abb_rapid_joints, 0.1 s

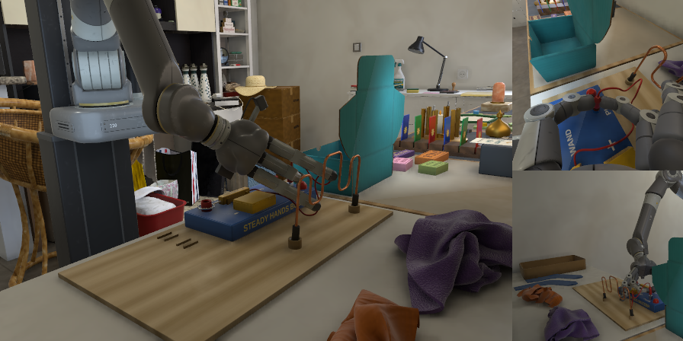R joints 26 43 16 114 60 56 -72, 615 121 872, 29 79 -54, 94 -35 -2, 4, tips 0 -15 157, 30 112 167, 0 12 159, -30 110 168. Torso joints 716. Base. Camera 1173 -512 1098, -70 67 -25, 69 72 -3
MoveAbsJ [25.6,43.1,16.5,113.9,59.7,55.7,-71.8], vmax, fine, tool0;
g_MoveTo 4.2;
Set_thumb [0.0,-15.4,156.7];
Set_index [30.3,112.1,166.9];
Set_middle [0.0,12.1,158.7];
Set_ring [-30.3,110.3,168.5];
Set_torso [716.1];
Set_base [0.0,0.0,0.0];

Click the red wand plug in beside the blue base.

MoveAbsJ [25.6,43.0,16.5,113.9,59.7,55.7,-71.7], vmax, fine, tool0;
g_MoveTo 0.0;
Set_thumb [0.0,5.0,143.8];
Set_index [30.3,104.1,171.9];
Set_middle [0.0,-19.1,136.5];
Set_ring [-30.3,104.4,172.5];
Set_base [0.2,0.0,0.0];
